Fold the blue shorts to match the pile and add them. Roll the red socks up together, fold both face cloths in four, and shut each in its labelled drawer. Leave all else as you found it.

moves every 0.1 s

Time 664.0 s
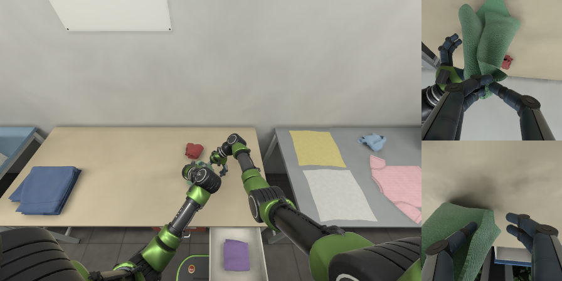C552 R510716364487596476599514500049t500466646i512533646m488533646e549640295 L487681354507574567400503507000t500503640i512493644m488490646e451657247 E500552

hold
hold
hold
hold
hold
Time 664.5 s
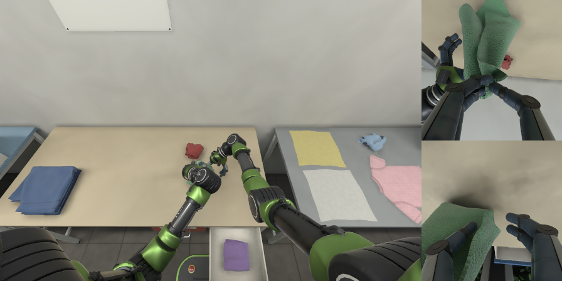C552 R510716363487596476599514500049t500466646i512533646m488533646e549640295 L487681354507574567400503507000t500503640i512493644m488490646e451657247 E500552

hold
hold
Rt500504499i500496500m500496500
Rt500506499
Rt500501500i500499500m500499500
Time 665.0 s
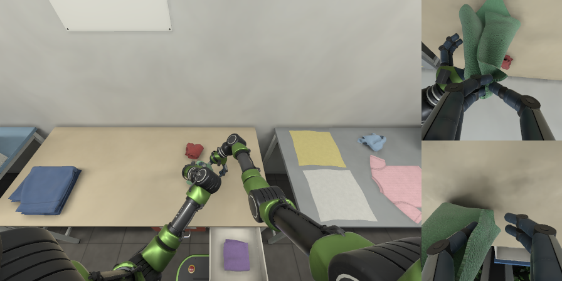C552 R510716363487596476599514500042t500470645i512530646m488530646e549640295 L487681354507574567400503507000t500503640i512493644m488490646e451657247 E500552

Rt500505500i500497500m500497500
Rt500512497i500490498m500490498
Rt500504500i500496500m500496500
Rt500504500i500497500m500497500
Rt500496501i500501501m500501501
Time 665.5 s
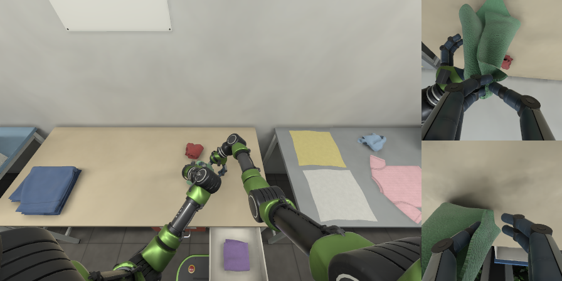C552 R510716363487596476599514500030t500477645i512524646m488525646e549640295 L487681354507574567400503507000t500503640i512493644m488490646e451657247 E500552

Rt500502501i500497501m500496501
Ri500496501
Rt500501500i500499500m500499500
Rt500508497i500493498m500494498
Rt500505500i500494500m500495500
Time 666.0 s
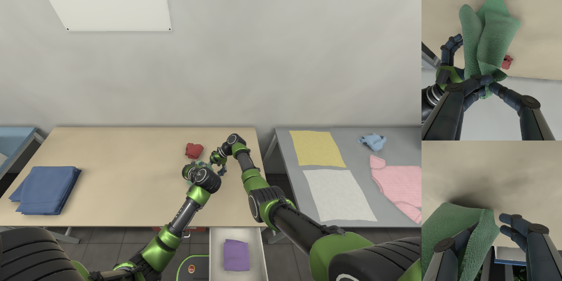C552 R510716363487596476599514500021t500481644i512519646m488520646e549640295 L487681354507574567400503507000t500503640i512493644m488490646e451657247 E500552

Rt500506499i500495499m500495499
Rt500497502i500501501m500501501
Rt500503499i500497499m500497499
Rt500511496i500491497m500491497
Rt500504500i500496500m500496500
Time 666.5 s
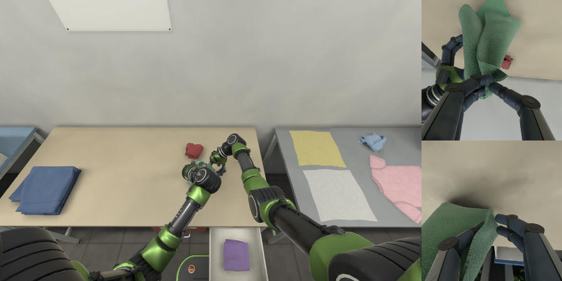C552 R510716363487596476599514500006t500489643i512512645m488513645e549640295 L487681354507574567400503507000t500503640i512493644m488490646e451657247 E500552

Rt500500502i500498502
Rt500498501i500501501
Rt500512495i500490496m500491497
Rt500521489i500483492m500483493
Rt500523487i500481491m500480491
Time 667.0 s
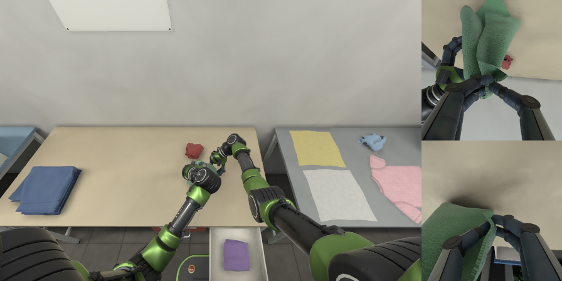C552 R510716363487596476599514500000t500495641i512507644m488508644e549640295 L487681354507574567400503507000t500503640i512493644m488490646e451657247 E500552

Rt500520488i500482492m500483492
Rt500520488
hold
Rm500483492
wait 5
R505491497508501500500 L498497497500503502500
R509482495515502500500 L495495494500505505500
R513475492521503500500 L493494492500507507500
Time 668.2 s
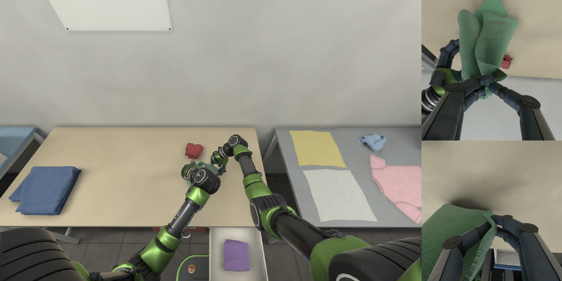C552 R511714363487598485599514500000t500495641i512506644m488507644e550644289 L486680353507575566400500510000t500503640i512493644m488490646e451657246 E500552

R514471491524504500500 L493493490500508508500
R515470491525504500500 L492493491500509508500
R515471492525504500500 L492494491499509508500
R515471493525504500500t500520488 L492494492499509508500
R514472492524503500500 L492494492500508507500
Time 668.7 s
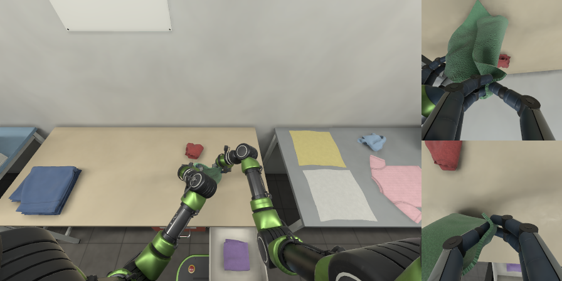C552 R517702362487597519599514500000t500495641i512506644m488507644e555654267 L483678351507576565403490522000t500503640i512493644m488490645e448657242 E500552

R513473486522503499500 L493494490500508506500
R510475480520502499500 L495494487501506504500
R508476475518502499500 L495496485501506503500
R507477474518501498500 L496496484501505502500
R506477473517501498500 L496496484501505502500
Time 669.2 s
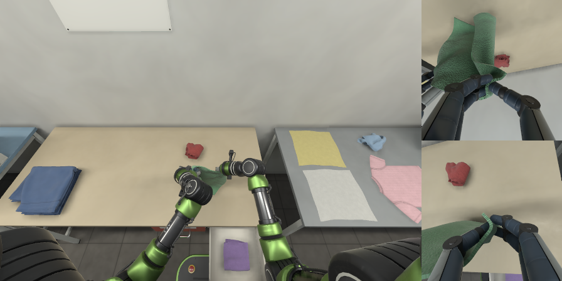C552 R521693355489589545599512501000t500495641i512506644m488507644e558657247 L481676346508576565406484530000t500503640i512493644m488490645e444657237 E500552

R506478473517501498500 L496495485501505502500
R506478473517501498500 L496496485501505502500
R507478473517501498500 L496496485501505502500
R507477473517501498500t500520488 L496496485501505502500
R507477473516501498500 L496495485501505502500
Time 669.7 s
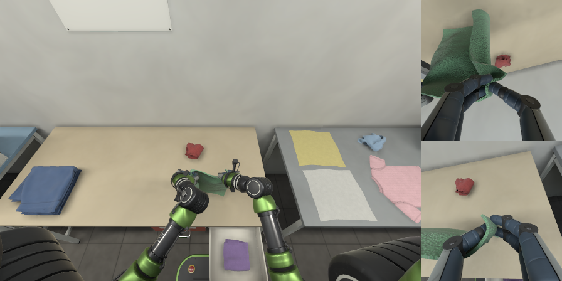C552 R523684346492578563600509502000t500495641i512506644m488507644e561656227 L480675341511575565409482536000t500503640i512493644m488491645e439656231 E500552

R507478473516501498500 L496496484500505502500
R507478474517501498500 L496495484500505502500
R507478474517501498500 L496496484501505503500
R506479475516501498500 L496496486501505502500
R505485481512501499500 L497497489501504502500
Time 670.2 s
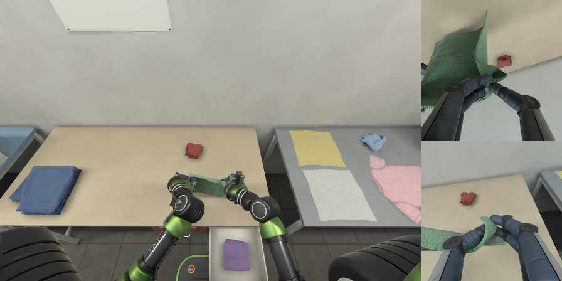C552 R526675335495560579600506502000t500495641i512506644m488506644e566651209 L478673335513575565412478543000t500503640i512493644m488490645e434655226 E500552

R503491489 L498498494
Ri500484492
hold
hold
hold
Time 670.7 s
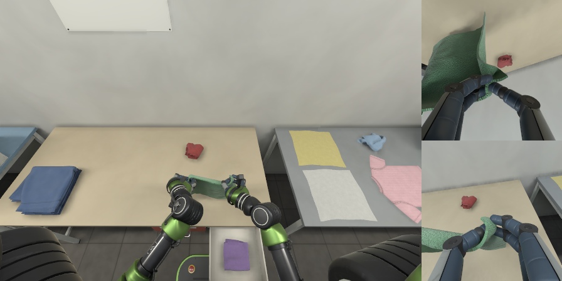C552 R527673334496557582600506502000t500495641i512506644m488506644e568649205 L478673334513575565413478544000t500503640i512493644m488490645e433654224 E500552

hold
hold
hold
hold
hold
